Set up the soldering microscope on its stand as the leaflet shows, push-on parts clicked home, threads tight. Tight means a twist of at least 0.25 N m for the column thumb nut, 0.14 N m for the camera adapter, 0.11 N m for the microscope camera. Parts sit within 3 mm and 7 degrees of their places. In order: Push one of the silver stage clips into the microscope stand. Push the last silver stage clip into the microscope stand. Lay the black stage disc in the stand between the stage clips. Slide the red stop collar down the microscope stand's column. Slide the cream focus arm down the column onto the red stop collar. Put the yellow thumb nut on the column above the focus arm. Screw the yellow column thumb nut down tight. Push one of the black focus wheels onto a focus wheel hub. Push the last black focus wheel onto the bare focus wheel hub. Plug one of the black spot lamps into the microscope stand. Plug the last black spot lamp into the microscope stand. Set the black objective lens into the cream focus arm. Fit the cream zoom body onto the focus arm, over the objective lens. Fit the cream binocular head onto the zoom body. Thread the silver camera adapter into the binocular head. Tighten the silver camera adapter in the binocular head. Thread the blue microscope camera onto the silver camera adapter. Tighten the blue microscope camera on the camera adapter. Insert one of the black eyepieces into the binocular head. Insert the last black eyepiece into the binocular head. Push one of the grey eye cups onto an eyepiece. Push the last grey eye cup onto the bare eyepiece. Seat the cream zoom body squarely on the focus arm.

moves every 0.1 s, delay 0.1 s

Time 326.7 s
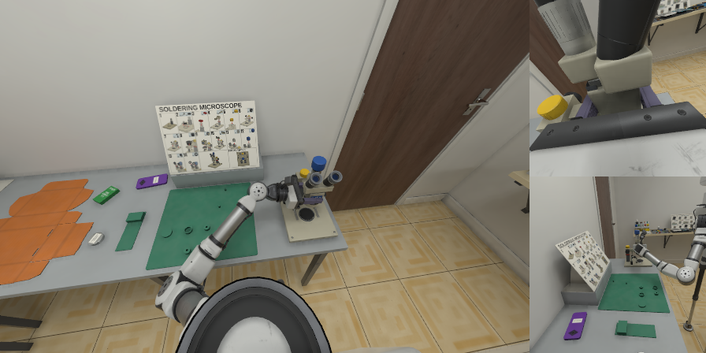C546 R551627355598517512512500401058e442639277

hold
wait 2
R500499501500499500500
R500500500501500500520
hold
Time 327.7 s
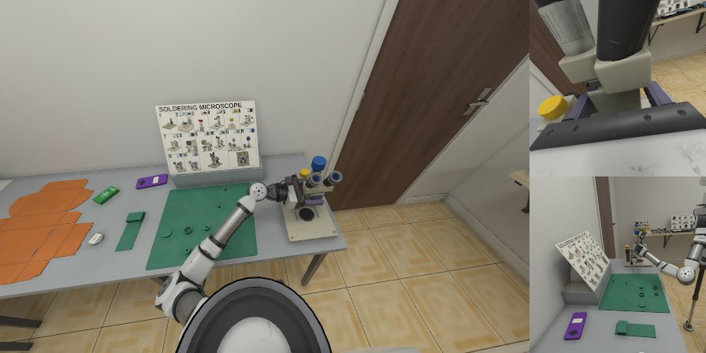C546 R551627355598517512512501401078e442639277

R498500500
R489498499
R477496498
R466495497
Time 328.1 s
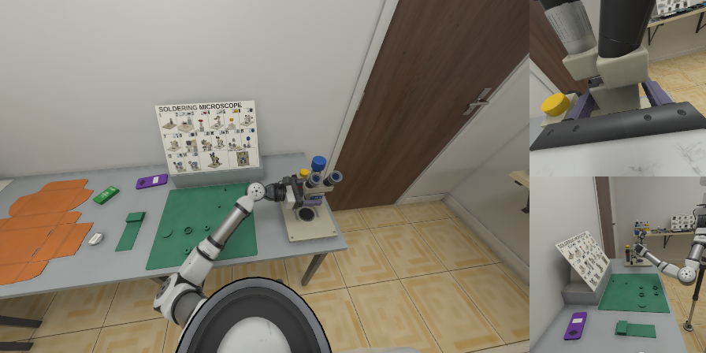C546 R548626355598517512512501401078e441639276

R460493496
R458492495e490498480
R459493495e491498482
R465494496e492497486
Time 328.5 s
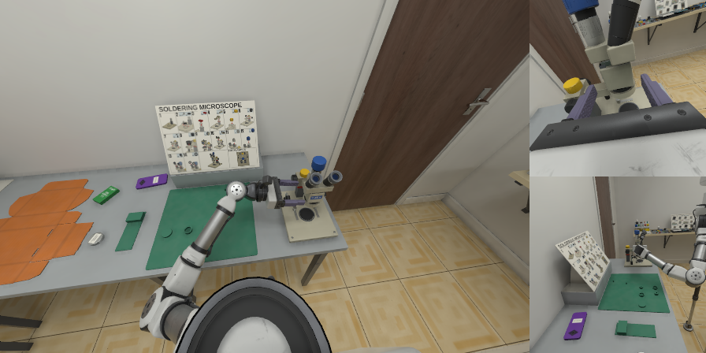C546 R531623353598517513513501401078e437638268

R473496497e494496490
R485497498e497497495
hold
hold
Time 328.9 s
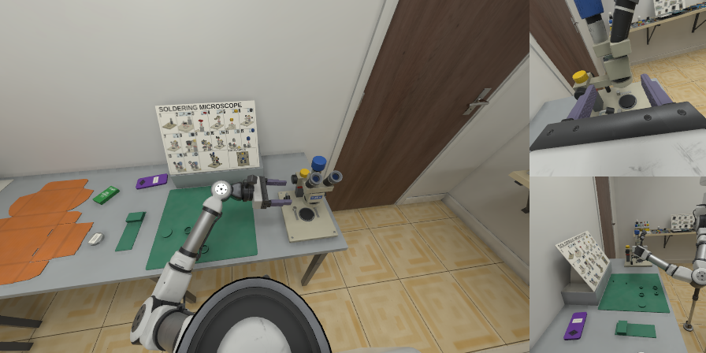C546 R522621352598517512513501401078e434637263

hold
hold
hold
hold
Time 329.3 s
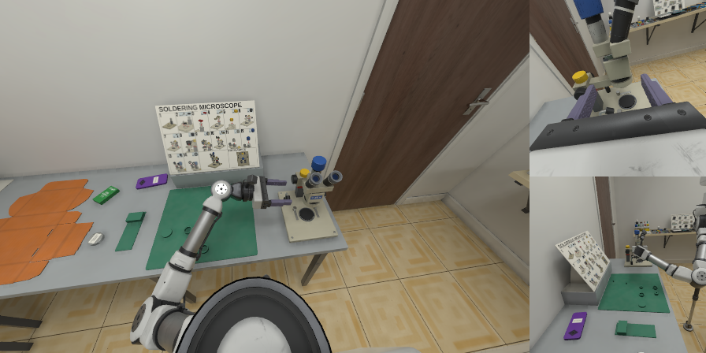C546 R522621352598517512512501401078e434637263

hold
hold
hold
hold
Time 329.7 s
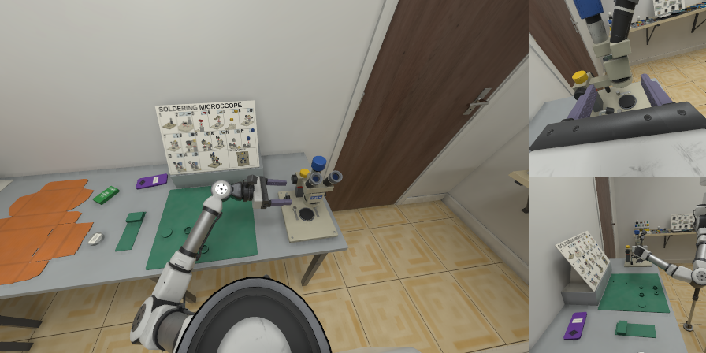C546 R522621352598517512512501401078e434637263

done
